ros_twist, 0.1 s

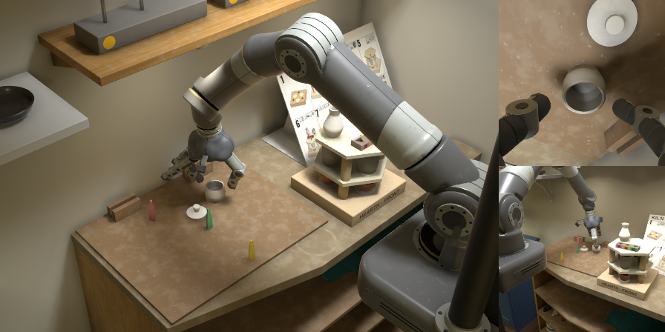R 707 37 77, 10 -16 -98, 86 52 0, 65, tips 0 -45 175, 30 125 157, 0 43 178, -30 118 163. Base. Camera -350 920 1163, 58 -55 -60, -69 -73 1

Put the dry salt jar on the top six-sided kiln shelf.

twist: {linear: {x: 0.001, y: 0.000, z: -0.101}, angular: {x: 0.00, y: 0.00, z: 0.00}}
gripper: {position: 0.059}
thumb: {thumb_x: 0.000, thumb_y: 0.000, thumb_z: 0.000}
index: {index_x: 0.000, index_y: 0.000, index_z: 0.000}
middle: {middle_x: 0.000, middle_y: 0.000, middle_z: 0.000}
ring: {ring_x: 0.000, ring_y: 0.000, ring_z: 0.000}
cmd_vel: {linear: {x: 0.000, y: 0.000}, angular: {z: 0.00}}
